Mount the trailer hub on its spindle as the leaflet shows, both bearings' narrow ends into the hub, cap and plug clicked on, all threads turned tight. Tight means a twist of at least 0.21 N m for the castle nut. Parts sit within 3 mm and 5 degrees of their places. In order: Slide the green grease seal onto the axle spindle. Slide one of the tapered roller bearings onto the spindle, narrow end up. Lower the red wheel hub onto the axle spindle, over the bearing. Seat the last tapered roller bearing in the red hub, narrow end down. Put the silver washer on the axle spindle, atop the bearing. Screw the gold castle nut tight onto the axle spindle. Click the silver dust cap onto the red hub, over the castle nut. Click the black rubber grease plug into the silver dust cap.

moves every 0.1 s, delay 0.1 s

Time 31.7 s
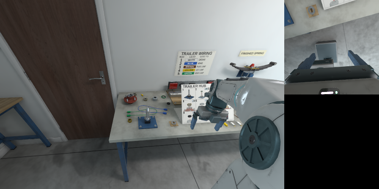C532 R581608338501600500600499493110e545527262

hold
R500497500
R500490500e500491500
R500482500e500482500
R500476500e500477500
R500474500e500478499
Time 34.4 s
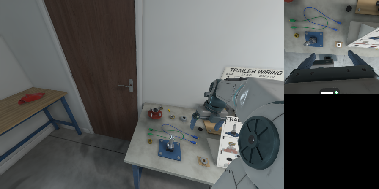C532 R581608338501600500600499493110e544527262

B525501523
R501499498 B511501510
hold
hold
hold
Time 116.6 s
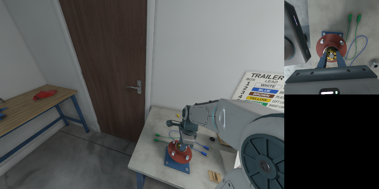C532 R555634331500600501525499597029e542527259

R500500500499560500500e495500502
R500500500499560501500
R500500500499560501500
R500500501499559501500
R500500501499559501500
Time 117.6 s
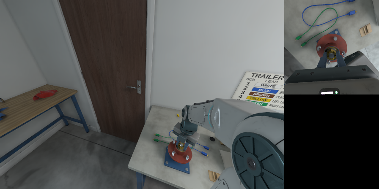C532 R555634330501600500565500424029e540527259

R501499500500560501500
R501499500500559501500
R501499500499559501500
R501499500499560500500
R501499500499560500500
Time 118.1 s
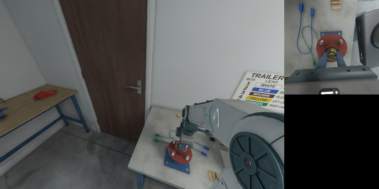C532 R555634331500600500463500407029e540527259

R501499500499560500500
R501499500499556500500
R501499500499536501500
hold
hold
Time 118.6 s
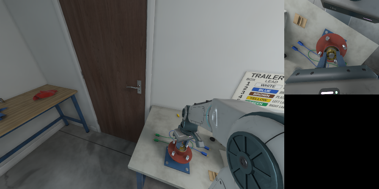C532 R556634331500600500403500476030e539527260

R500499500500502500500
hold
hold
R501499500500502500514
hold
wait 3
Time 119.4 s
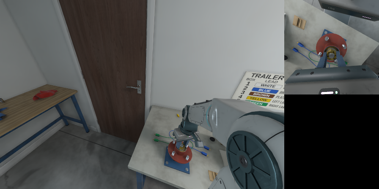C532 R555634331500600500403500478030e539527260

hold
R500498500
R500488500500500500500e492501494
R501478503500498500500e490501492
R507480517500490500500
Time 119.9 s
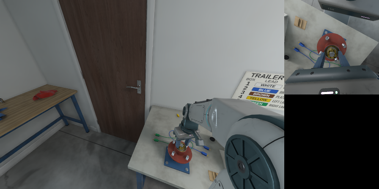C532 R556631331500600500402500479044e538527259

R514489533500481500526
R520503542500475500500
R521512544500474500500
R522517544500473500500
R524518543500473500500
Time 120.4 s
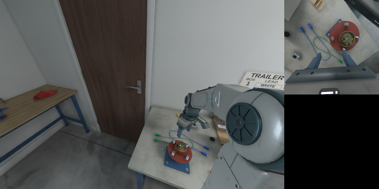C532 R564629349500600500417500444070e548528272

R526518541501473500500
R528518540501473500500
R531518539501472500500
R533517537501472500500e534523532
R535517533501473500500e535524528
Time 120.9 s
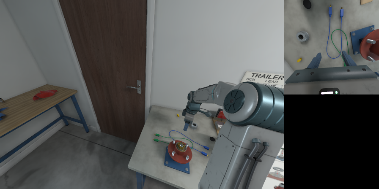C532 R579639371500600499456499410070e565537294

R537517531501473500500e533526525
R540517529501473500500e531527523
R541517526501474499500e531529521
R538517524501476499500
R533517520501479500500
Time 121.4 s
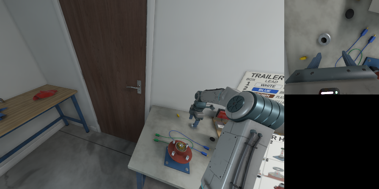C532 R599648387500600500503500400070e583551308

R522516514500486500500
R512514507500493500500
R504508503501497499500
R501503501
hold
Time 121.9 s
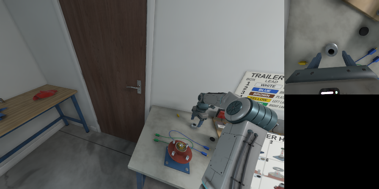C532 R607654392500600500521500402070e591561314

hold
hold
hold
R499512500
R499524500
R499527500
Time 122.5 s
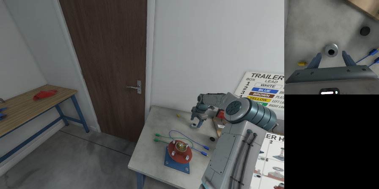C532 R607658392500600500521500402070e591562315

R499521501
R500511500
R500504500500500500460
R500501499500500500460
R500501500500500500460
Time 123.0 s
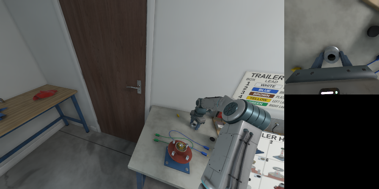C532 R607665393500600500521500402049e592565317

R500501500499500500490
R500501500500500500490
R500501500500500500490
hold
hold
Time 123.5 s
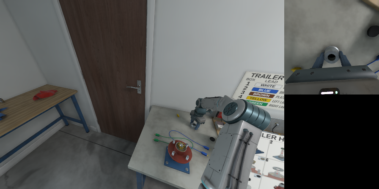C532 R607665393500600500521500402049e592565317

hold
R497489498
R491477494
R479470486e489475482
R468471479
R462473475
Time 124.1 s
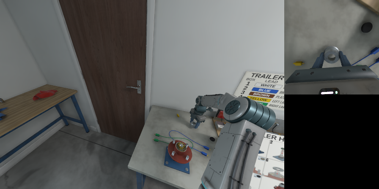C532 R603657390500600500521500402049e589559313

R460475473
R461476470
R463476469
R465475468
R466475466
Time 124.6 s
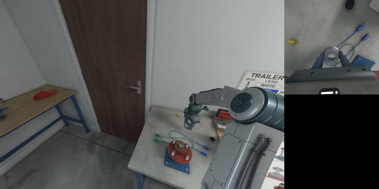C532 R582644375501600501521500402049e575543299

R468475464
R470475463500500501500
R474475461
R477475458
R479476456
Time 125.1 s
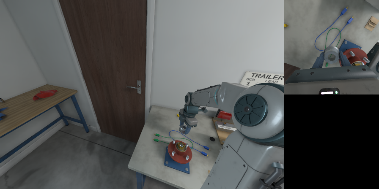C532 R566632355500600501521501402049e557531279

R481477457
R483483459
R485492464e456503468
R490504477
R496512490
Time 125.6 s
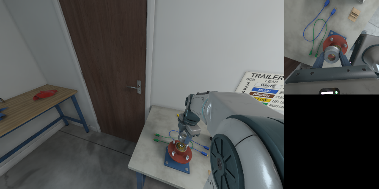C532 R557623333500600501521501402049e531528258

R500510498
R500504499
hold
hold
hold
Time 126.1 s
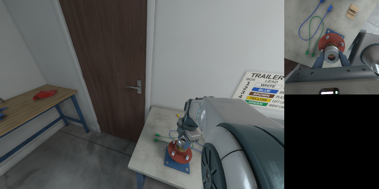C532 R555626330500600500521500402049e530528257

hold
R501508500
R501516501
R500519501
R500516500
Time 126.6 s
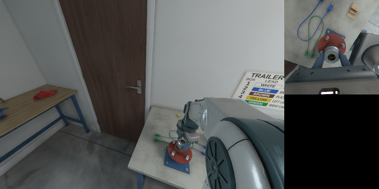C532 R556631331500600500521500402049e532528258

R500512499
R501510500
R501513501
R501515500
R501514500
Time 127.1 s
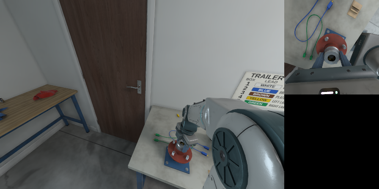C532 R555635331500600500521500402049e535528262

hold
hold
R501509500
R501504500
R501502500
R501500501
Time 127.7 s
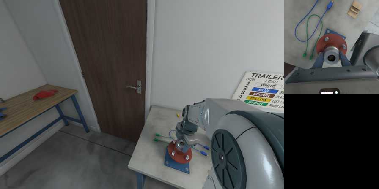C532 R556634330500600500521500402049e535528261

R501498501
hold
R501497501
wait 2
R501497501501500500513
hold
R501498500
hold
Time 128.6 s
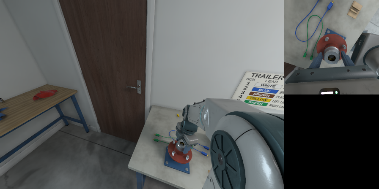C532 R556634331500600500521500402062e534528260

R500493500
R502479501
R513477506
R530488514
R545504520499500500486
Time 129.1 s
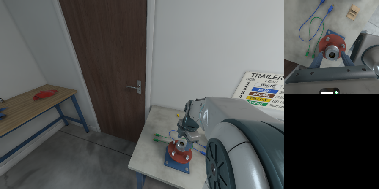C532 R558627332500600501521501402062e532528259

R550515522
R549520522500500500500
R549522522
R550522522
R550521523e550515526
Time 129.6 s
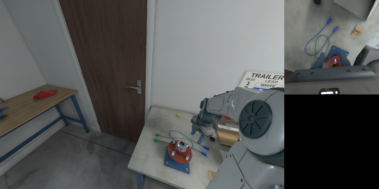C532 R582634343499600500521500402048e556529274

R549521523
R549522522
R549522522
R549521522
R547521522
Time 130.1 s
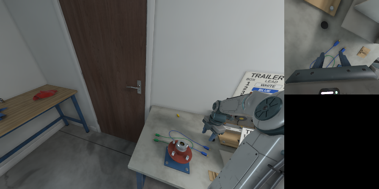C532 R608645355499600500521500402048e580539287

R544521520e534528519
R535520516
R522519510
R509514506
R503507502
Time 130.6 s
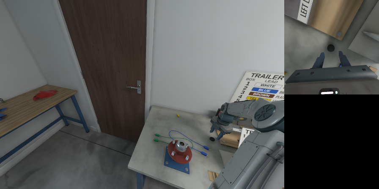C532 R628655364499600500521500402048e595553297

R501501500
hold
hold
hold
hold
hold
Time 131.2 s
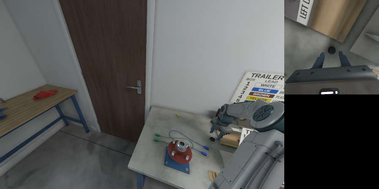C532 R629657365500600500521500402048e596554298

R500501500
hold
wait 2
R499509500
R498519500
R498522500
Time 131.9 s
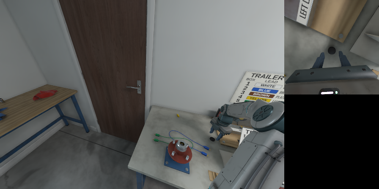C532 R629658365500600500521500402048e596554298

R499516500
R500509499
R500503500500500500460
R500501500500500500460
R500500500500500500462
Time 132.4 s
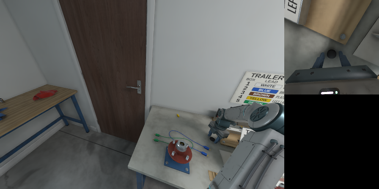C532 R629666364500600500521500402038e598557300

hold
hold
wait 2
R496488500
R489476499
R474470497
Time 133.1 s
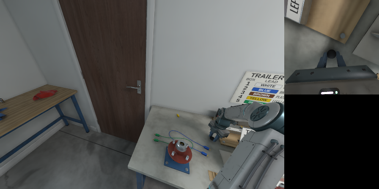C532 R627663364500600500521500402029e597556300

R461471495e475476486
R454472493
R453474491
R453475490
R454475488
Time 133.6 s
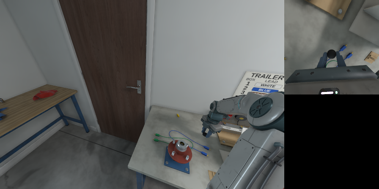C532 R606648361500600500521500402029e583543293

R454474486
R455474485
R456474482
R457474479
R459474475
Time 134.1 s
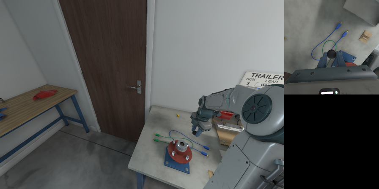C532 R582635352500600500521500402029e564532281

R461475473
R463475470
R464476469
R466482470
R470491473e461503472
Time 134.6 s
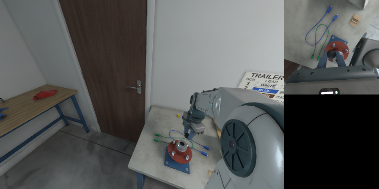C532 R562622337500600501521500402029e539527263

R481503483
R492512493
R499511499
R500504500
hold
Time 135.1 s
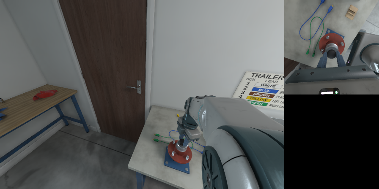C532 R555625330500600500521500402030e529528256

hold
hold
hold
R500504500
R501507500
R501509499
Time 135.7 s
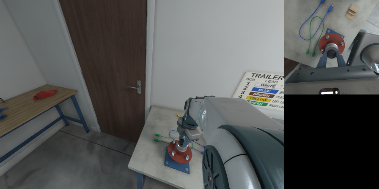C532 R555626330500600500521500402030e530528256

R501507499
R501504500
hold
hold
R501496500
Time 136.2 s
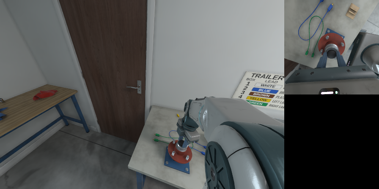C532 R555627330500600500521500402030e531528257

R501489500
R500492500
R500500500
hold
R500501500
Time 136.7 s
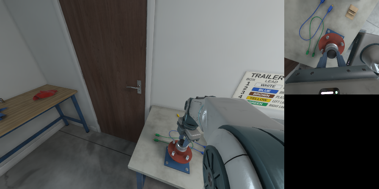C532 R556625330500600500521500402030e530528256

hold
hold
R500505500
R499510499
R499508499
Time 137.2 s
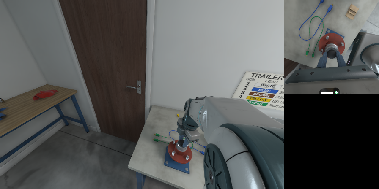C532 R555627330500600500521500402030e530528257

hold
hold
R500502499500500500512
hold
hold
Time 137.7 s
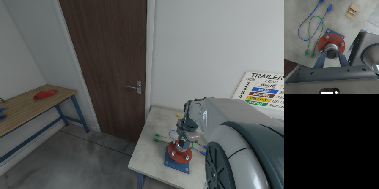C532 R555628330500600500521500402042e531528257

hold
R500498500
R500493500
R500487501
R500490501
R500496500
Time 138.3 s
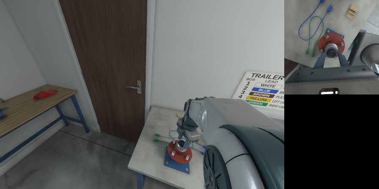C532 R555625330500600500521500402042e530528256

hold
R500500500500500500460
R500500500500500500460
R500500500500500500474
hold
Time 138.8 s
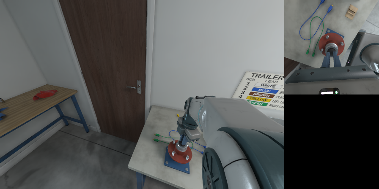C532 R555624330500600500521500402000e529528256

R500501500
R500506500
R500510500
R500512500
R500514500
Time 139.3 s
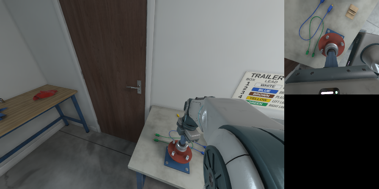C532 R555626331500600500521500402000e530528257

R500515500
hold
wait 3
R500516500e513499504
Re516498503
hold
